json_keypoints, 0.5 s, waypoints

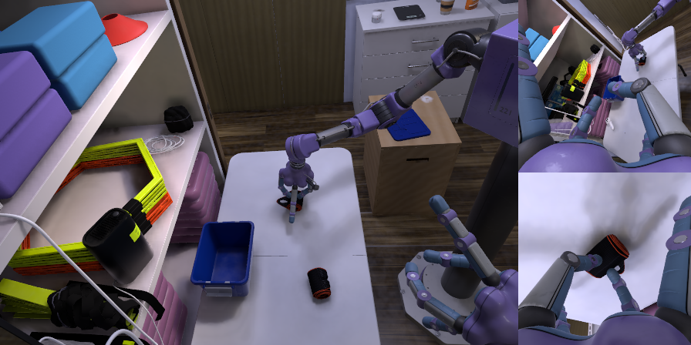R 565 -517 51, 10 -9 -99, 74 -66 13, 20, tips 0 -20 179, 144 0 160, 0 20 179, -146 0 158. L 726 144 554, 0 -97 -23, -100 2 -8, 24, tips 0 22 179, 146 0 157, 0 -22 179, -146 0 158. Camera 1078 303 1140, -30 -66 -69, -83 54 -15
{"right": {"points": [553.9, -505.5, 169.6, 550.5, -503.2, 48.0, 580.2, -529.8, 53.3], "thumb": [0.0, -20.1, 179.0], "index": [143.6, 0.1, 159.7], "middle": [-0.1, 19.8, 178.7], "ring": [-145.9, 0.1, 157.5]}, "left": {"points": [725.5, 260.8, 581.8, 704.1, 144.4, 552.3, 747.9, 143.7, 555.9], "thumb": [0.0, 21.9, 178.6], "index": [146.1, -0.2, 157.5], "middle": [-0.3, -21.7, 179.1], "ring": [-145.8, 0.0, 157.5]}}

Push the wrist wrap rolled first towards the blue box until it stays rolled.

{"right": {"points": [584.3, -530.9, 179.5, 581.3, -529.1, 57.9, 611.2, -555.7, 63.5], "index": [146.5, 0.1, 157.3], "middle": [-0.1, 21.4, 179.2], "ring": [-146.1, 0.1, 157.3]}, "left": {"points": [724.7, 260.3, 580.5, 703.5, 143.7, 551.6, 747.6, 143.1, 555.7], "thumb": [0.0, 22.6, 178.4], "index": [146.4, -0.2, 157.7], "middle": [-0.1, -22.0, 178.3], "ring": [-145.2, 0.0, 158.1]}}
